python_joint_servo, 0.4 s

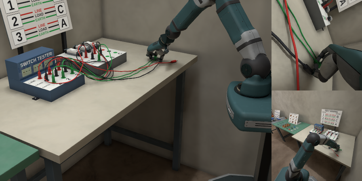R joints 47 34 103 0 -33, 480 -466 -2, -11 -37 -92, 93 -36 3, 1, tips 17 35 105, 19 58 107, 6 44 68. Torso joints 477. Base. Camera 374 1338 667, 11 -90 -43, -99 -12 -1
arm.servo_j([0.828, 0.586, 1.791, -0.004, -0.583])
arm.gripper.move(0.001)
arm.move_thumb(0.017, 0.035, 0.105)
arm.move_index(0.019, 0.058, 0.107)
arm.move_middle(0.006, 0.044, 0.068)
torso.move(0.477)
base.move(0.000, 0.000, 0.000)

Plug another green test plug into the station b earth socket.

arm.servo_j([0.744, 0.470, 1.826, 0.047, -0.491])
arm.gripper.move(0.000)
arm.move_thumb(0.019, 0.043, 0.102)
arm.move_index(0.021, 0.049, 0.103)
arm.move_middle(0.006, 0.044, 0.067)
